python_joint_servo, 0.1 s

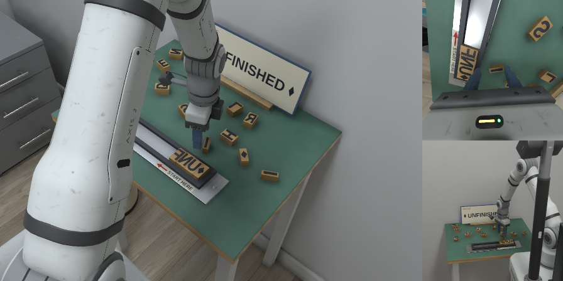R joints -23 37 114 0 29 -94, 506 184 58, 0 0 -100, 90 44 0, 54. Torso joints 569. Camera 36 -217 745, 52 41 -75, 66 -75 5
arm.servo_j([-0.393, 0.642, 1.995, 0.002, 0.504, -1.633])
arm.gripper.move(0.054)
torso.move(0.569)

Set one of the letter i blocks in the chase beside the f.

arm.servo_j([-0.379, 0.674, 1.961, 0.003, 0.506, -1.735])
